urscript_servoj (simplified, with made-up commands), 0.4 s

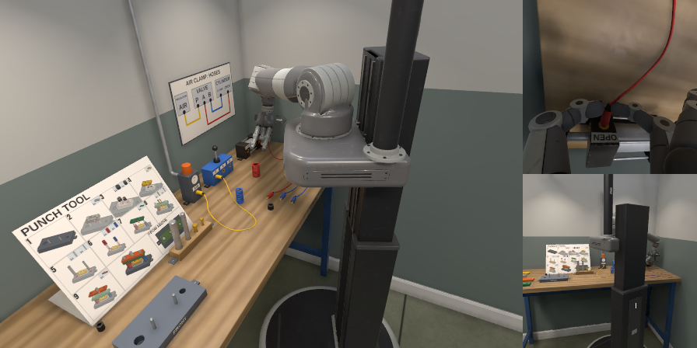R joints 56 95 -62 39 49 92 161, 289 -675 34, 11 13 -98, 22 96 16, 10, tips 0 -21 158, 30 125 157, 0 12 161, -30 123 158. Torso joints 960. Base. Camera 142 784 693, 11 -86 -50, -99 -9 -6
servoj([0.9846, 1.6516, -1.0810, 0.6890, 0.8579, 1.6064, 2.8033])
rq_move(239)
set_thumb([0.000, -0.021, 0.158])
set_index([0.030, 0.125, 0.157])
set_middle([0.000, 0.012, 0.161])
set_ring([-0.030, 0.123, 0.158])
set_torso([0.960])
set_base([0.000, 0.000, 0.0000])

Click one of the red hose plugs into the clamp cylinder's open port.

servoj([0.9873, 1.6554, -1.0820, 0.6763, 0.8574, 1.6072, 2.8111])
rq_move(255)
set_thumb([0.000, -0.009, 0.152])
set_index([0.030, 0.117, 0.164])
set_middle([0.000, -0.005, 0.150])
set_ring([-0.030, 0.116, 0.164])
